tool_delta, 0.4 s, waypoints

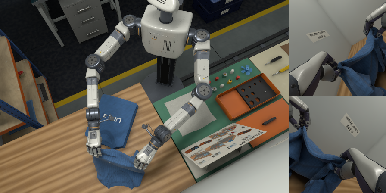R -302 1187 206, 4 83 -55, 7 -56 -83, 3, tips 16 40 123, 21 59 125, 5 58 125, -13 55 123, -27 55 109. L -89 1178 145, -37 83 -42, 55 56 62, 0, tips 15 -45 122, 16 -60 126, 4 -52 124, -12 -49 122, -28 -51 110. Base. Camera 2201, -4 91 42, 100 4 0

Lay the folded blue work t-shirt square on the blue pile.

R487496497500500500497t503526487i499483493m500492496r500499499l500501500 L513494503500500500500t503475487i503523491m500506497r500500500l500500500 B500500500
